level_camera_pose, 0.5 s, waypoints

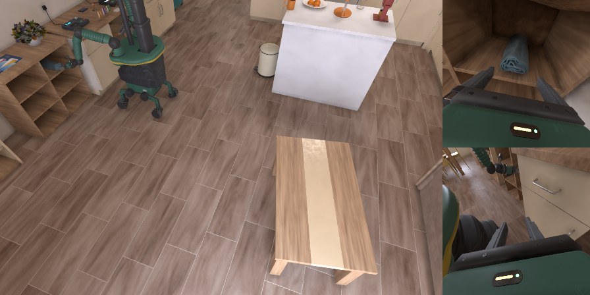R -1094 1407 2836, -58 57 -58, -70 0 71, 45. L -1633 1556 2429, -87 37 32, 34 0 94, 110. Base. Camera 2103, 0 76 64, 100 0 0
R227852959442557442430500571045 L092889857413537532534500594110 B500500500

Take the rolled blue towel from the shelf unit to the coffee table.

L054895870413538530533500594110
